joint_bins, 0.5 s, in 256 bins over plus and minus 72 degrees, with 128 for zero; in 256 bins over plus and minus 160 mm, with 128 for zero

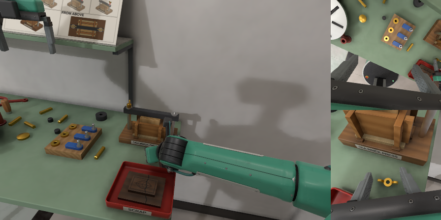R joints 52 70 -77 120 -155 47 62, 586 -329 42, 72 11 -69, 17 -99 2, 56. L joints 115 13 -100 64 113 -97 50, 683 46 374, 0 0 -100, 0 -100 0, 110. Torso joints 593. Camera 119 -240 503, 84 -19 -50, -17 -98 10

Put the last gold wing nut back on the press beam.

151 122 116 121 172 146 61 129 128 128 128 128 128 128 128 255 127
